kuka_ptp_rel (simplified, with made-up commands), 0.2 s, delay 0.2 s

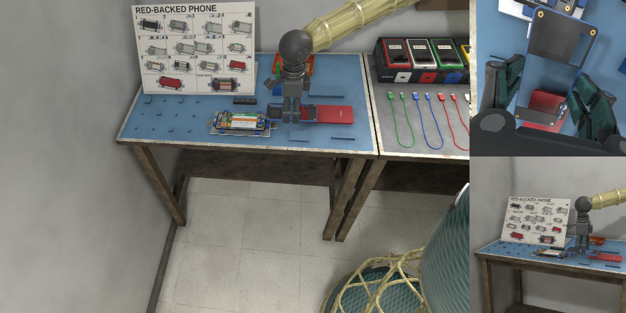R joints 92 46 77 113 87 79 31, 674 -157 866, -1 -1 -100, 59 -81 0, 73. Torso joints 642. Base. Camera 271 425 1585, 46 -37 -81, -72 -69 -9

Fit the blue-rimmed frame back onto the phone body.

PTP_REL {A1 -0.12, A2 -4.76, A3 0.23, A4 -5.47, A5 1.15, A6 -0.10, A7 -0.82}
GRIP(69.1)
